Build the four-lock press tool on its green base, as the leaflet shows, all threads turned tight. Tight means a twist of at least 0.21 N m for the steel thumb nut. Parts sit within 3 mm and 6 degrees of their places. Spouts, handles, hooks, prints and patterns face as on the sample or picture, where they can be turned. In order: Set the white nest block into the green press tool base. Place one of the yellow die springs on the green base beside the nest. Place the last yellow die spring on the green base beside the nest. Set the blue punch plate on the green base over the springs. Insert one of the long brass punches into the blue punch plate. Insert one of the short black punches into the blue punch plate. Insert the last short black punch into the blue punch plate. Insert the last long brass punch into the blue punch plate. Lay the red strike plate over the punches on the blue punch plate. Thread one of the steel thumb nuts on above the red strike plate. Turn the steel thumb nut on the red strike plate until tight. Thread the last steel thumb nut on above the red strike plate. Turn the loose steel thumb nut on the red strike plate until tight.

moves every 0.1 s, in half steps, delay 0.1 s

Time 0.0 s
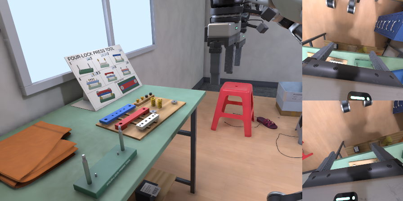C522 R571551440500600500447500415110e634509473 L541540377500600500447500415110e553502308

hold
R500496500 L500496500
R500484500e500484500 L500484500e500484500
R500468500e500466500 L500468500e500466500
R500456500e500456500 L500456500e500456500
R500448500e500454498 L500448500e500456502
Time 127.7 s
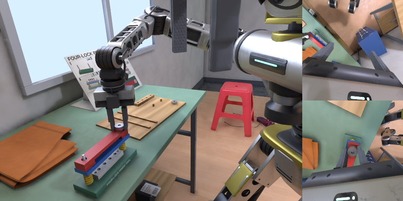C522 R468580391500600500599500487029e501505452 L511513314500600500521500402110e569476273

hold
hold
R500500500500500500510
hold
hold
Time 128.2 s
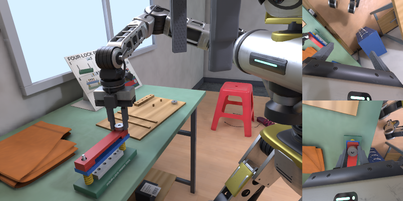C522 R468580391500600500598500482039e501504452 L511513314500600500521500402110e569476273

hold
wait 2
R500500500500492500500
R500500500500458500500e500500498
R500500500500422500500
R500500500500406500500
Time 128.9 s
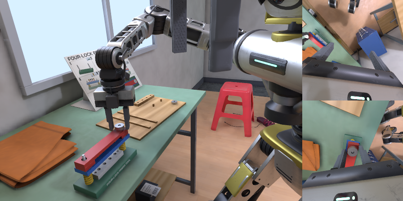C522 R468580391500600500599500513039e501505452 L511514314500600500521500402110e569476273

R500500500500404498500
R500500500500402500500
R500500500500402500500
R500500500500402500500
R498500500500402500500e498506502
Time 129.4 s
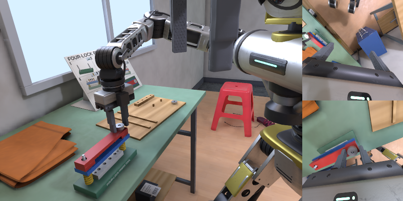C522 R468580391500600500550500586039e500509454 L511513314500600500521500402110e569476273

R500500500500402500500
R500500500500402500500
R500502500500402500500
R500500500500402500500
R500500500500402498500e500506504
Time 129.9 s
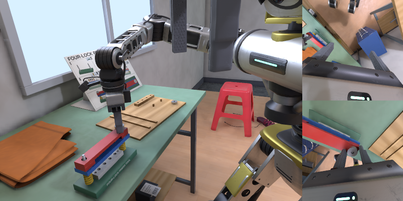C522 R468580391500600500461499592039e499512455 L511513314500600500521500402110e569476273

R500500500500402498500
R500500500500402500500
R500500500498408500500
R500500500498442500500
R500500500500480500500
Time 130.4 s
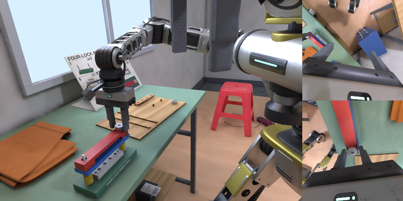C522 R468580391500600500407500537039e499514455 L511513314500600500521500402110e569476273

hold
hold
R500500500500500500492
hold
hold
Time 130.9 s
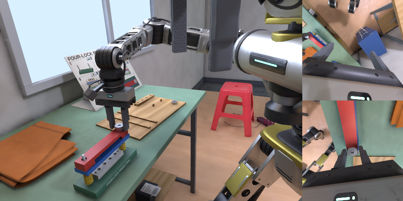C522 R468580391500600500406500535031e499514455 L511513314500600500521500402110e569476273

R500500500500500500492
hold
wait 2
R500500500500500500492
R500500500500524500500
R500500500500568500500e502488498
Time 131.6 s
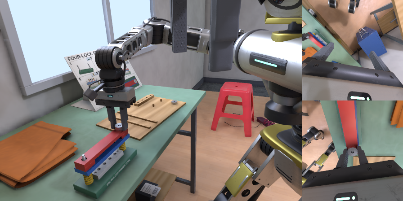C522 R468580391500600500409500542028e499514455 L511513314500600500521500402110e569476273

R500500500500596500500
R500500500500604500500
R500500500500606500500
R500500500502606500500
R500500500502606500500e501484492
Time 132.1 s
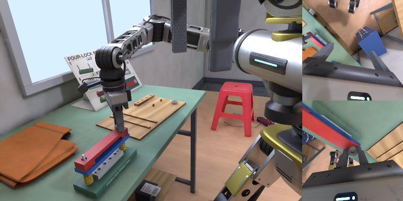C522 R468580391500600500481500598028e500512455 L511513314500600500521500402110e569476273

R500500500502606500500
R500500502502606500500
R500500502502608500500
R500500502502608500500
R500500500502606500500e503482492
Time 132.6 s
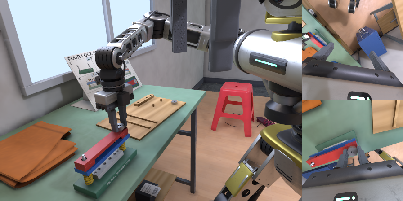C522 R468580391500600500573500569028e500508454 L511513314500600500521500402110e569476273

R500500502502606500500
R500500502502606500500
R500500502502584500500
R500500500500544500500
hold
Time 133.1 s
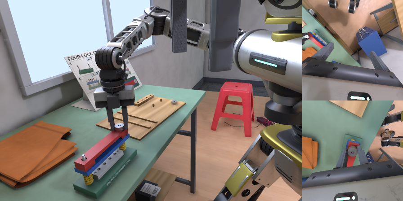C522 R468580391500600500600500499029e501505452 L511513314500600500521500402110e569476273

hold
R500500500500500500513
hold
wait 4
R500498500
R500488500
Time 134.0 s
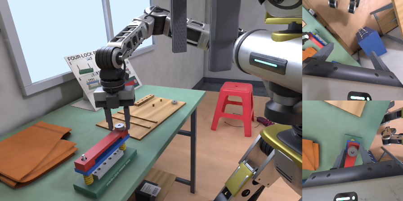C522 R468580391500600500600500498042e501505452 L511513314500600500521500402110e569476273

R500478502
R510474517500492500500
R520474536500482500500
R530482555500472500500
R537494569500466500500
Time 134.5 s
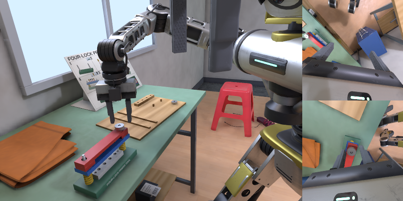C522 R471574397500600500600500507042e505503461 L511513314500600500521500402110e569476273

R542502576500464498500e544508574
R542504578500464498500
R542508578500464500500
R542510578502466500500
R542512576502466500500
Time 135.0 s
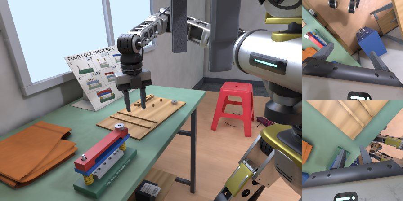C522 R482575418500600500592501540042e519509481 L511513314500600500521500402110e569476273

R542512576500464498500e565554566
R542514578500464498500
R542514578500464500500
R542514576502464500500
R542516576502464500500
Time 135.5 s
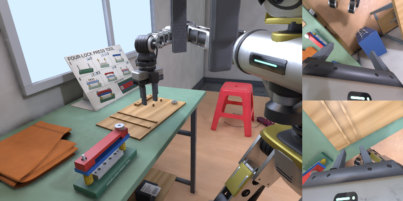C522 R494579439500600499573501568042e540525498 L511513314500600500521500402110e569476273

R540518576500464500500
R540518576500464500500
R542520574502464500500
R542520574502464498500
R540522576500464498500e588532497
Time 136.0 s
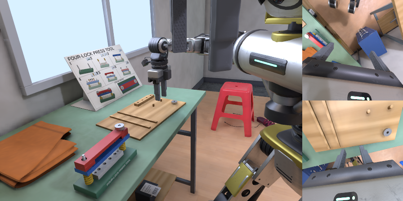C522 R505584460500600500546500589042e565542502 L511513314500600500521500402110e569476273

R540522576500464500500e590518493
R540524574502464500500e586504491
R539524570502464500500e575494488
R532526561500464500500e557500486
R527524549500464500500
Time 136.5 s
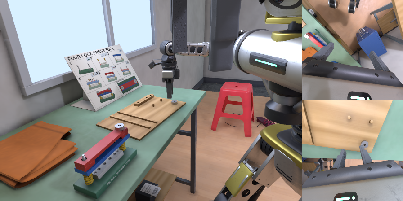C522 R516590480500600500514500599042e586544499 L511513314500600500521500402110e569476273

R518522534500470500500
R510516519502476500500
R505510508
R500504502500496500500
hold
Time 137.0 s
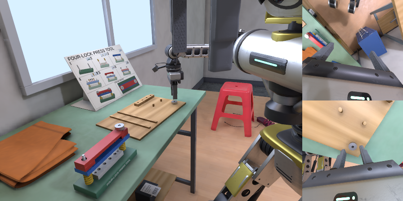C522 R519595486500600500493500600042e590544498 L511513314500600500521500402110e569476273

hold
hold
R500518500
R500536500
R500538500e502504500
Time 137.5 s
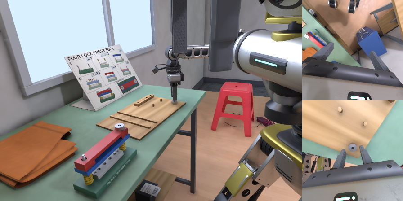C522 R519598486500600500493500600042e590544498 L511513314500600500521500402110e569476273

R500530500e500510498
R500518500e500508498
Re502500500
hold
hold
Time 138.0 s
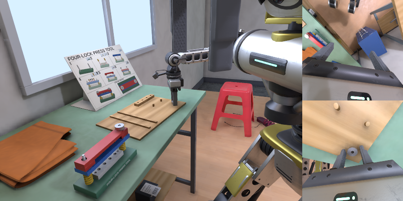C522 R519603486500600500493500600042e590545498 L511513314500600500521500402110e569476273

R500500498500500500460
R500500500500500500460
R500500500500500500471
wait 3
R500498498500498500500
R497486494500492500500
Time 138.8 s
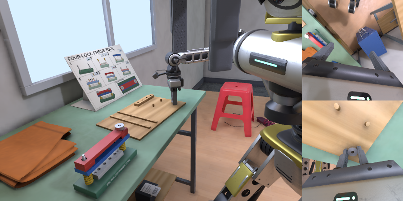C522 R519603486500600500493500600029e590545498 L511513314500600500521500402110e569476273

R493472487500484500500
R480464464500476500500
R468460439500472500500
R458460422500470500500e428486519
R455464414500470500500e409486515
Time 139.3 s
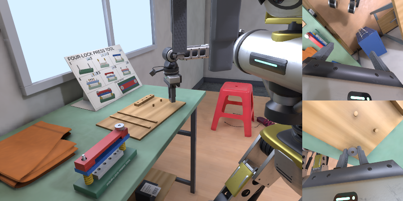C522 R514594476500600500474500597029e579542501 L511513314500600500521500402110e569476273

R453466410500470500500
R450468409500470500500
R450472409498470500500
R450472409498470500500
R450472409498470500500
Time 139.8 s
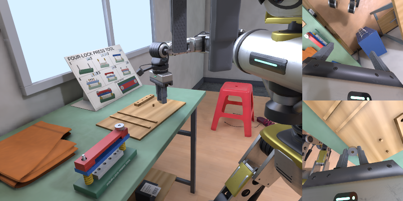C522 R501586452500600501447499585029e549531501 L511513314500600500521500402110e569476273

R450474409500468500500
R450476407500468500500
R452476406498470500500e404454442
R450476409498470500500e413456435
R450474409500470502500
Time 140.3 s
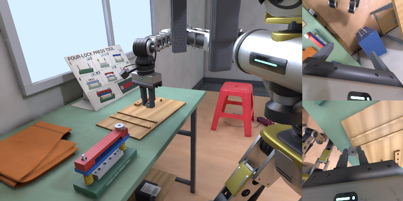C522 R487579426501600500425500566029e521518486 L511514314500600500521500402110e569476273

R450476407500470502500
R450478407498468500500
R450478407498468500500
R450478409500470500500
R450480409500470500500
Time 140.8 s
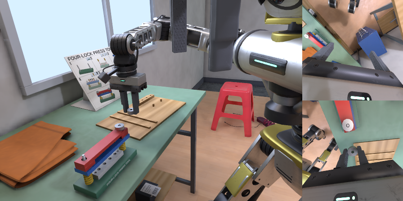C522 R474572400500600500409500542029e503512463 L511513314500600500521500402110e569476273

R450480407498470502500e462488407
R450482407498470502500e468490401
R450482407500470502500
R448484407500470500500
R451484411498468500500
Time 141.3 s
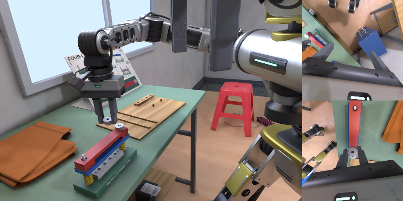C522 R461567374500600501401500514029e495511434 L511513314500600500521500402110e569476273

R458488422498468502500
R463494437500470502500
R473500456500476502500
R483502476500482502500
R491502491500490502500
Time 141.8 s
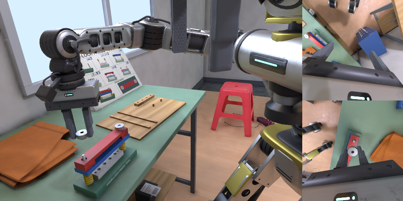C522 R451565357500600500401500488029e496514413 L511514314500600500521500402110e569476273

R498500498500496500500
R500500500
hold
hold
R500516500500484500500
R500534500500468500500
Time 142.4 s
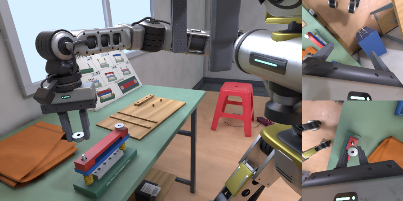C522 R451566356500600500401500483029e496515412 L511513314500600500521500402110e569476273

R500544500500462500500
R500544500500462500500
R500536500500462500500
R500524500498466500500
R500516500498478500500
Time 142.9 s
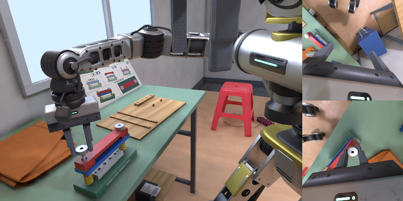C522 R451577356500600500414500450029e494521414 L511513314500600500521500402110e569476273

R500514502
hold
hold
hold
R500504500502546500500
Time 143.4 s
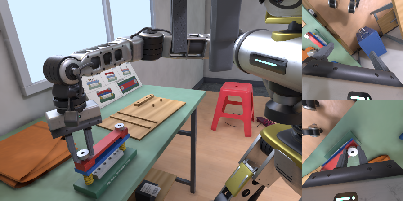C522 R451578356500600500417500444029e494521414 L511513314500600500521500402110e569476273

R500504500502592500500
R500504500500608500500
R500504502500610500500
R500504502500610500500
R500504502500610500500
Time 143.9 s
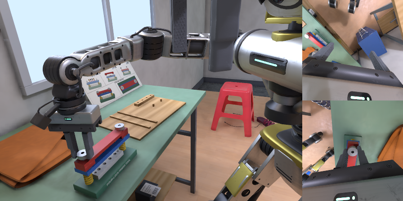C522 R451579356500600500406500533029e494521414 L511513314500600500521500402110e569476273

R500504502500612500500e500490496
R500504500502612500500
R500504500502610500500
R500504500500610500500
R500504500500610500500
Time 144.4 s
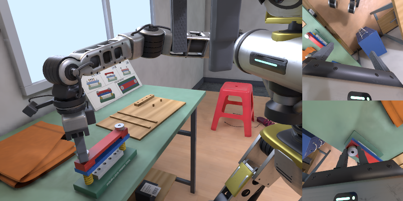C522 R451579356500600500479500598029e495519413 L512513314500600500521500402110e569476273

R500504500500610500500
R502504500500610500500
R500502500500610500500
R500502500500610500500
R500502500500610500500
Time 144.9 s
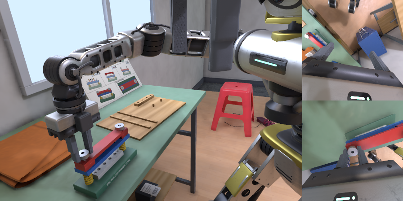C522 R451579356500600500572500569029e495517413 L512513314500600500521500402110e569476273

R500502500500608500500
R500502500500608500500
R500502500500610500500e503488494
R500502500500602500500
R500502500500564500500
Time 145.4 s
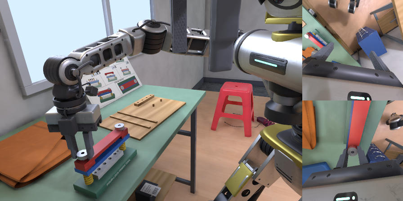C522 R451579356500600500597500476029e496515412 L512513314500600500521500402110e569476273

hold
hold
hold
R500502500500500500510
hold
hold
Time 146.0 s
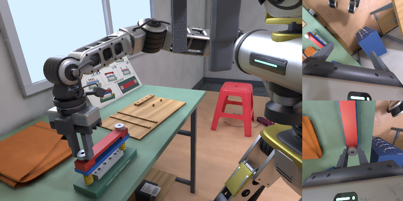C522 R451579356500600500594500466039e496514412 L511513314500600500521500402110e569476273

R500500500500498500500
R500500500500474500500
R500500500500432500500
R498500500500402500500
R500500500500392500500
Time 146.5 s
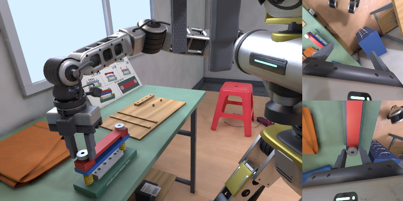C522 R451579356500600500600500499039e496516412 L511513314500600500521500402110e569476273

R500500500500392500500
R500500500500392500500
R500500500500390500500
R500500500500390500500
R500500500500392500500
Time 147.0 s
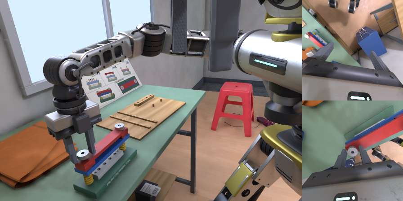C522 R451579356500600500552500585039e495518413 L511513314500600500521500402110e569476273

R500500500500392500500
R500500500500392500500
R500500500500392500500
R500500500500390500500
R500500500500390500500
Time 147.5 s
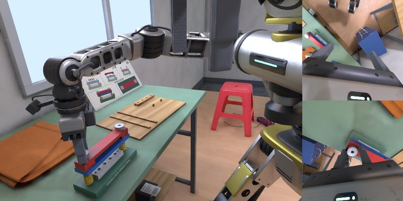C522 R451579356500600500455500589039e495520413 L511513314500600500521500402110e569476273

R500502500500392500500
R500500500500392498500
R500500500500392498500e502496498
R500500500500390500500
R500500500500390500500
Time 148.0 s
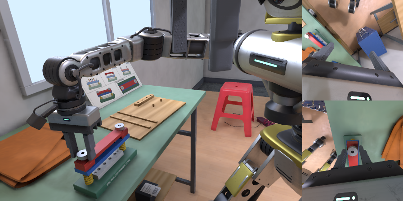C522 R451579356500600500400500508039e494520413 L511513314500600500521500402110e569476273

R500500500500392500500
R500500500498392500500
R500500500498392500500
R500500500500392500500
R500500500500390500500
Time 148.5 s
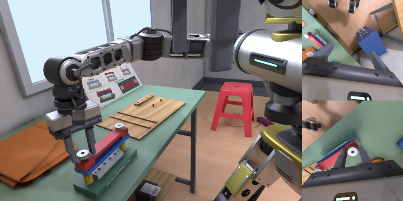C522 R451579356500600500441500419039e494522414 L511513314500600500521500402110e569476273

R500500498500390500500
R500500500500392500500
R500500500500392500500
R500500500500392500500
R500500500500416500500
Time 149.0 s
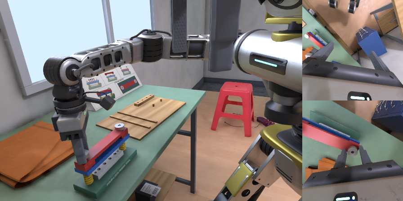C522 R451579356500600500538500408039e494523414 L511513314500600500521500402110e569476273

R500500500500458500500
hold
hold
R500500500500502500461
hold
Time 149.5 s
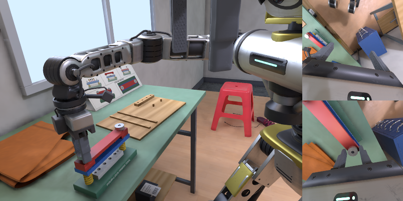C522 R451579356500600500563500422039e494523414 L511513314500600500521500402110e569476273

hold
hold
hold
hold
hold
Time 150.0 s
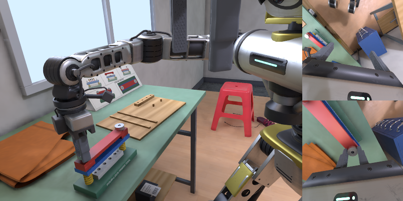C522 R451579356500600500562500422029e494523414 L511513314500600500521500402110e569476273

hold
R500500500500506500500
R500500500502544500500
R500500500502586500500
R500500500500606500500
R500500500500610500500
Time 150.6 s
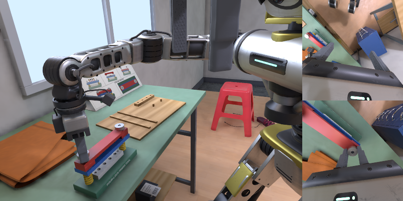C522 R451579356500600500524500403029e494523414 L511513314500600500521500402110e569476273

R500500500500610500500
R500500500500610500500
R500500500502610500500e504488498
R500500500502610500500
R500500500500610500500
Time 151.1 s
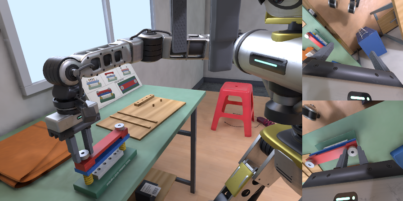C522 R451579356500600500429500429029e494521414 L511513314500600500521500402110e569476273

R500500500500608500500
R500500500502608500500
R500500500500610500500
R500500500500610500500
R500500502500610500500
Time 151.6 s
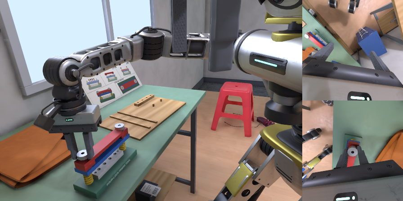C522 R451579356500600500403500524029e494520413 L511513314500600500521500402110e569476273

R500500500500610500500
R500500500500610500500
R500500500500610500500
R500500500500610500500
R500500500500610500500
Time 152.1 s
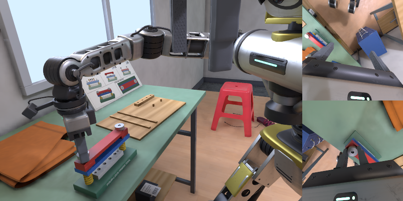C522 R451579356500600500471500596029e495519413 L511513314500600500521500402110e569476273

R500500500500608500500
R500500500500608500500
R500500500500610500500e501488494
R500500500500610500500
R500500500500610500500
